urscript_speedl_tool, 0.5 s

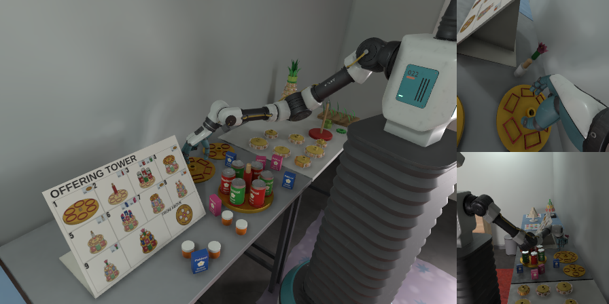R -91 638 1025, 0 100 0, -92 0 -38, 61, tips 15 9 124, 24 85 125, 6 85 125, -9 40 66, -21 39 59. Base. Camera 721, 3 50 86, 100 -6 0

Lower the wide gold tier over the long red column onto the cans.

speedl(in_tool([-0.068, 0.013, 0.055, 0.00, 0.00, 0.24]), a=5)
rq_move(91)
set_thumb([0.000, 0.000, 0.000])
set_index([0.000, 0.000, 0.000])
set_middle([0.000, 0.000, 0.000])
set_ring([0.000, 0.000, 0.000])
set_little([0.000, 0.000, 0.000])
set_base([0.000, 0.000, 0.000])
